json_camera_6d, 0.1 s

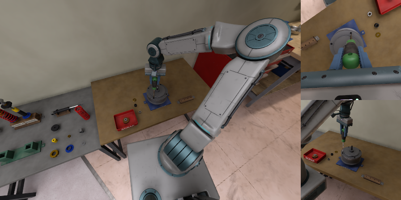R 26 -110 714, -1 57 82, -100 -3 1, 31. Base. Head -12 55. Camera 796, 0 -57 -82
{"arm": {"position": [0.026, -0.110, 0.714], "rotation": [-0.030, 0.823, -0.568, -0.999, -0.031, 0.009], "gripper": 0.031}, "base": [0.000, 0.000, 0.000], "head": [-0.217, 0.968]}

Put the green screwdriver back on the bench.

{"arm": {"position": [0.011, -0.137, 0.710], "rotation": [0.156, 0.814, -0.559, -0.988, 0.123, -0.097], "gripper": 0.027}, "base": [0.000, 0.000, 0.000], "head": [-0.216, 0.968]}
